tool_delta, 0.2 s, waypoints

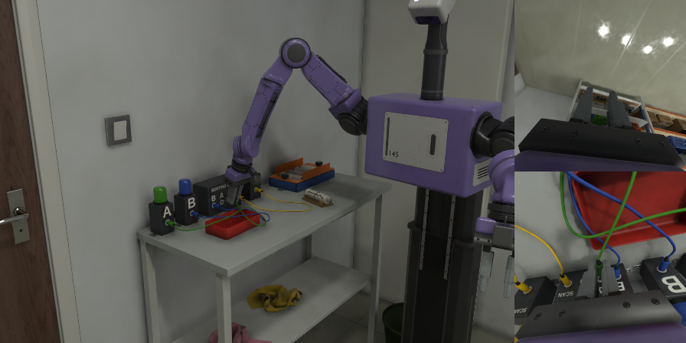R -93 561 1599, -25 95 20, -65 -1 -76, 12. L 430 456 794, -17 95 -27, 85 0 -53, 28. Camera 1479, 0 28 96, 100 1 0

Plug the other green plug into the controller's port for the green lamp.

R496491520500500500488 L500500500500500499499
